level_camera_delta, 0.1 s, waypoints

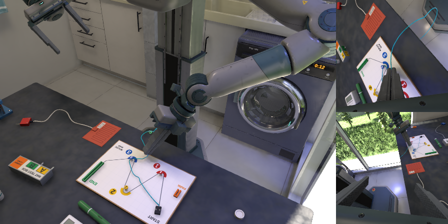R -353 397 925, 66 67 -34, -65 28 -71, 128. L -58 604 567, -55 83 -7, 75 53 41, 0. Base. Camera 651, 0 62 78, 100 -1 0

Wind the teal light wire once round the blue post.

R500500500500500500500 L491498478501500497499 B500500500
